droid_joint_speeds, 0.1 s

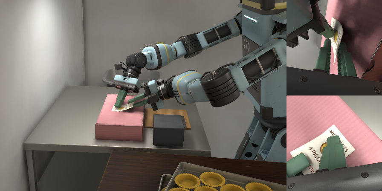R joints 72 -3 -65 42 72 -48 -29, 622 98 78, 32 59 -74, 88 -47 0, 0. L joints 72 29 -98 100 -6 -71 8, 564 104 88, 91 -2 -41, -41 2 -91, 12. Torso joints 513. Base. Camera 494 1331 580, 2 -94 -35, -100 -3 3

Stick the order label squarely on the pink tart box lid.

[0.00, 0.00, 0.00, 0.01, 0.00, 0.00, 0.01, 1.00, -0.01, 0.05, -0.03, 0.19, -0.03, -0.14, 0.01, 0.89, 0.000, 0.000, 0.000, 0.00]
